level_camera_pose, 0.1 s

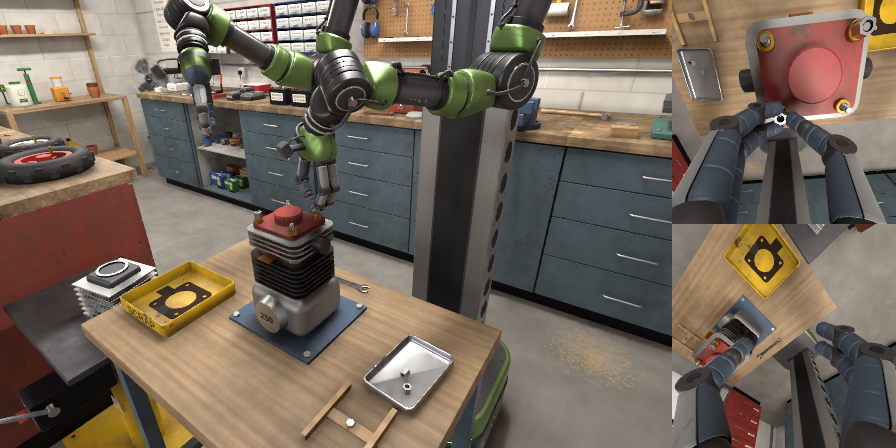R -282 164 834, 0 100 0, -28 0 96, 70, tips 0 -45 145, 12 43 147, -12 43 146. L -51 290 690, -6 100 -6, -66 0 75, 0, tips 0 9 145, 12 -9 146, -12 -7 146. Base. Camera 549, -2 44 90, 100 4 0
R429541458500600500472500596070t500500500i500500500m500500500 L487572423494600494434500575000t500500500i500500500m500500500 B500500500

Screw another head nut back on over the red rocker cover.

R430541458500600500472500596070 L488573423488599497478500598000t500491496i500507497m500505498
